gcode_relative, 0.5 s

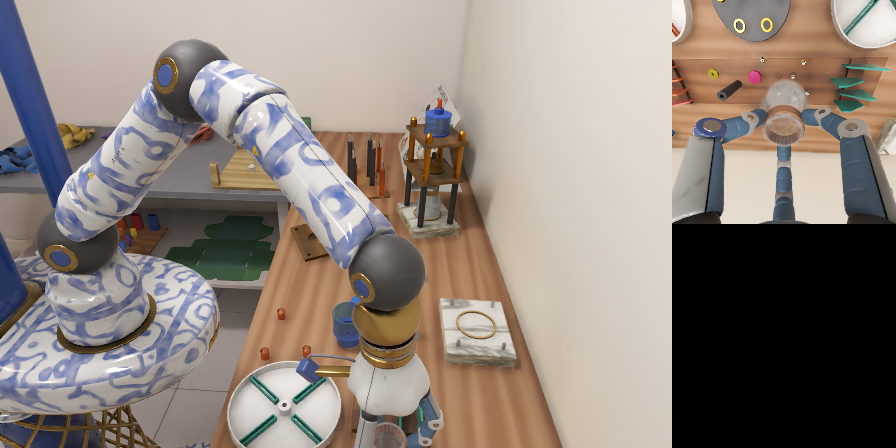R 542 -209 232, 6 -5 -100, 51 86 -2, 42, tips 0 -30 146, 26 15 146, -24 14 146. Base. Camera 514 -556 762, -8 84 -53, 100 9 -1

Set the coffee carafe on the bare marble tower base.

G91 G1 X0.0 Y0.0 Z0.0 A0.0 B0.0 C0.0 S27.9
M100 (base) 0.5 104.0 0.0
